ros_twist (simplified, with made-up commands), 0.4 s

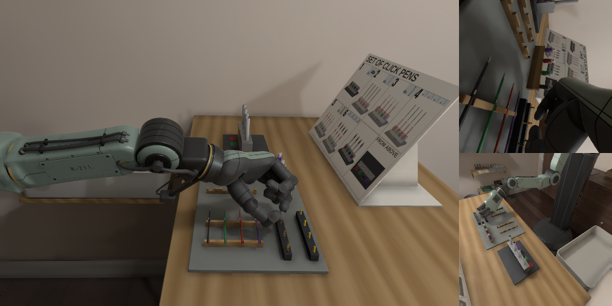R 759 -125 866, 61 -52 -60, 69 72 8, 3, tips 22 40 128, 24 73 131, 8 52 89, -13 49 80. Camera 544 -578 1225, 20 88 -43, 98 -21 3

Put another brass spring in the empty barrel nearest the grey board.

twist: {linear: {x: -0.001, y: 0.000, z: -0.033}, angular: {x: 0.00, y: 0.00, z: 0.00}}
gripper: {position: 0.003}
thumb: {thumb_x: 0.000, thumb_y: 0.000, thumb_z: 0.000}
index: {index_x: 0.000, index_y: 0.000, index_z: 0.000}
middle: {middle_x: 0.000, middle_y: 0.000, middle_z: 0.000}
ring: {ring_x: 0.000, ring_y: 0.000, ring_z: 0.000}
